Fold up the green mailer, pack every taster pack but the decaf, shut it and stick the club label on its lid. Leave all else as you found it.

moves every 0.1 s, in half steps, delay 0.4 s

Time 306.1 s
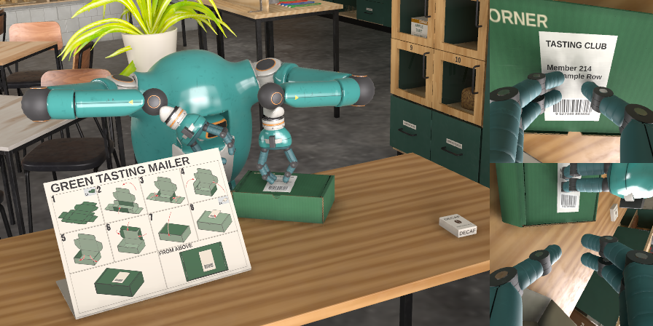C519 R476657711576564493564423493021t500481645i512519646m488518646e357616713 L512680727505600498597495477019t500520646i512484646m488482646e574630766

L502506508i500495502
Lm500498502
Rt500499500i500501500m500502500 Li500494502m500497502
Rt500490500i500509500m500510500 L501486504t500509500i500484502m500487502
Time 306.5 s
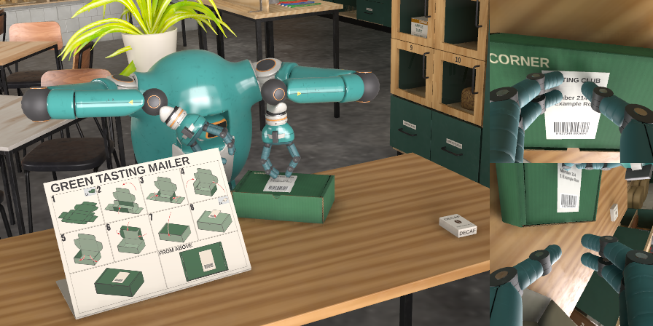C519 R476657711576564493564423493021t500481645i512519646m488518646e357616713 L514679735504600498597495477020t500520646i512483646m488483646e577629771

Rt500482500i500518500m500518500 L503454503t500517500i500473501m500475501
Rt500477500i500523500m500523500 L516432491500500500500t500523500i500474499m500473499
Ri500517500 L536428481501500504500i500486499m500484499
Rt500491500m500510500 L563442466502500508500i500496499
L585462456503500511500
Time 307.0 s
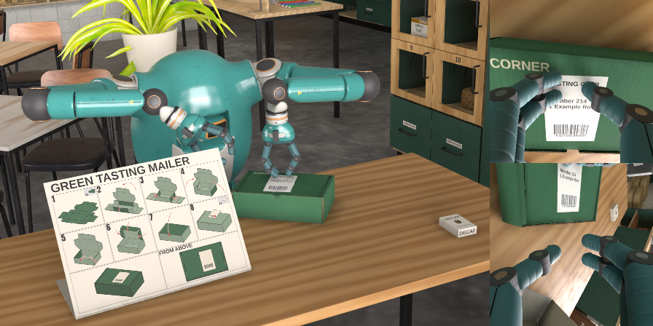C519 R476657711576564493564423493030t500476645i512523647m488523646e357616713 L514677736505600499597495477031t500524646i512474648m488476648e577627771

L593478449504500513500m500501500
L598482445504500513500
L597484448503500511500e507494517
L597484448503500511500e502492506
